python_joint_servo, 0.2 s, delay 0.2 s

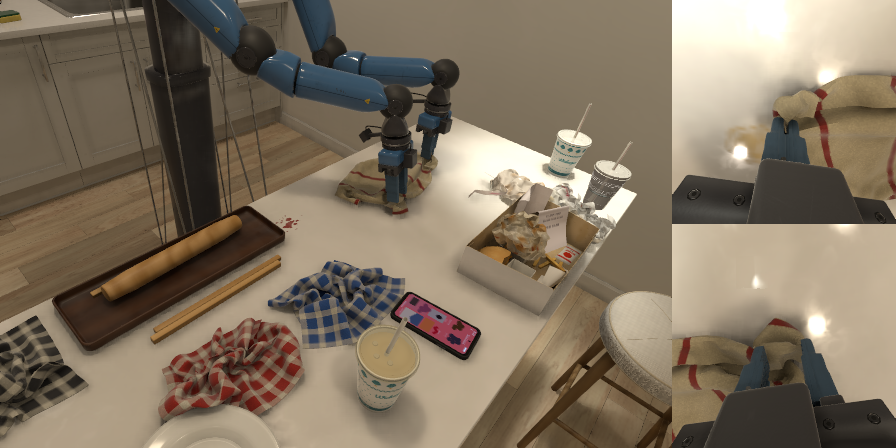R joints -35 42 43 -5 -73 24, 602 129 970, 20 5 -98, 20 -98 0, 36. L joints 18 19 81 1 -98 -18, 538 363 966, 4 0 -100, 0 -100 0, 3. Torso joints 838. Base. Camera 1043 -650 1560, -49 61 -63, 73 67 9
right.servo_j([-0.612, 0.730, 0.746, -0.084, -1.281, 0.427])
right.gripper.move(0.036)
left.servo_j([0.319, 0.334, 1.412, 0.017, -1.710, -0.320])
left.gripper.move(0.003)
torso.move(0.838)
base.move(0.000, 0.000, 0.000)

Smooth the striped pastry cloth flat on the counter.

right.servo_j([-0.614, 0.732, 0.692, -0.086, -1.229, 0.433])
right.gripper.move(0.042)
left.servo_j([0.319, 0.334, 1.411, 0.017, -1.710, -0.322])
left.gripper.move(0.000)
